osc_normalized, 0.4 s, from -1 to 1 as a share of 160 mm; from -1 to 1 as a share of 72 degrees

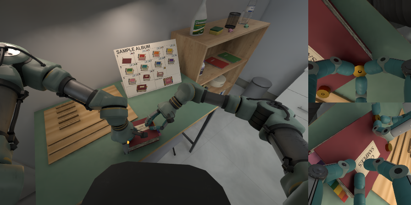R 427 43 65, -33 70 -64, 64 66 39, 16, tips 0 -15 146, 14 8 147, -14 8 147. L 338 139 49, 0 0 -100, -95 -30 0, 16, tips 0 16 131, 13 -10 132, -15 -6 132. Base. Camera 105 4 567, 68 4 -73, 5 -100 0

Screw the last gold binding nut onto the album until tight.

[0.000, 0.000, 0.000, 0.000, 0.000, 0.000, 0.68, 0.000, 0.000, 0.000, 0.000, 0.000, 0.000, 0.000, 0.000, 0.000, 0.000, 0.000, 0.000, 0.000, 0.001, -0.031, 0.98, 0.000, 0.000, 0.000, 0.000, 0.000, 0.000, 0.005, -0.003, -0.008, 0.000, 0.000, 0.000]
